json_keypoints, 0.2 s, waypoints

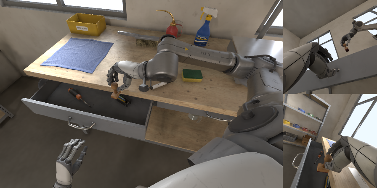R 523 -155 251, 29 36 -89, 84 35 41, 23, tips 15 30 134, 25 70 136, 6 68 135, -11 64 131. L 446 60 53, 62 -77 -14, -24 -2 -97, 32, tips 15 -26 134, 25 -75 135, 6 -75 135, -11 -75 131. Camera 121 -40 668, 56 -33 -76, -51 -86 0
{"right": {"points": [489.1, -198.4, 357.7, 505.5, -162.7, 242.3, 541.5, -147.7, 260.0], "thumb": [15.2, 30.0, 133.9], "index": [24.8, 69.8, 135.6], "middle": [6.4, 68.2, 134.8], "ring": [-11.1, 63.7, 131.4]}, "left": {"points": [371.3, 153.3, 69.4, 439.2, 59.9, 27.5, 451.8, 61.0, 78.1], "thumb": [14.6, -26.3, 134.3], "index": [24.7, -74.5, 135.2], "middle": [6.2, -75.0, 135.1], "ring": [-11.2, -75.2, 131.3]}}

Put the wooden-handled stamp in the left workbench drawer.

{"right": {"points": [488.5, -175.3, 318.4, 509.2, -135.1, 206.4, 532.4, -124.0, 218.3], "thumb": [14.2, 38.0, 132.9], "index": [24.3, 63.8, 133.7], "middle": [6.4, 67.4, 134.9], "ring": [-11.1, 64.5, 131.4]}, "left": {"points": [371.3, 153.7, 69.2, 439.1, 60.3, 27.2, 451.8, 61.3, 78.2], "thumb": [14.6, -26.0, 134.0], "index": [24.7, -75.2, 136.0], "middle": [6.3, -75.3, 135.2], "ring": [-11.2, -75.9, 131.4]}}
